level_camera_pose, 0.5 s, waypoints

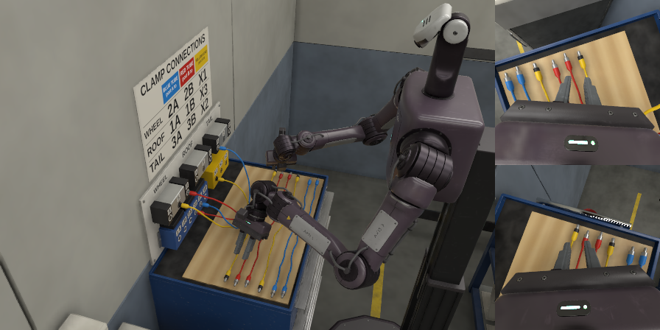R 118 1004 1393, -4 82 57, 100 0 8, 24. L -20 1012 946, -33 87 -38, -75 0 66, 24. Base. Camera 1085, 0 58 81, 100 0 0
R529751598496582557600500508024 L495753486467587462425500566024 B500500500

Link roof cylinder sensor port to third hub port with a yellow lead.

R528758605513582556597500477024 L487758479480586454408500540024
